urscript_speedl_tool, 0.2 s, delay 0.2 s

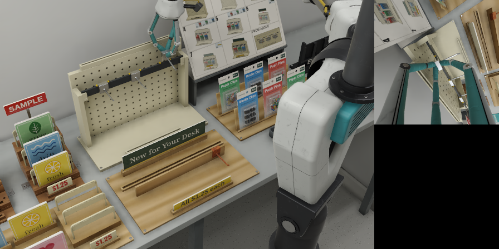R -67 783 1231, -11 98 13, -45 7 -89, 6, tips 0 -8 198, 13 8 200, -5 0 196. Base. Camera 1048, 0 66 75, 100 0 0

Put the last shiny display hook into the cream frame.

speedl(in_tool([-0.008, -0.002, 0.040, -0.06, -0.11, -0.13]), a=5)
rq_move(255)
set_thumb([0.000, 0.000, 0.000])
set_index([0.000, 0.000, 0.000])
set_middle([0.000, 0.000, 0.000])
set_base([0.000, 0.000, 0.00])
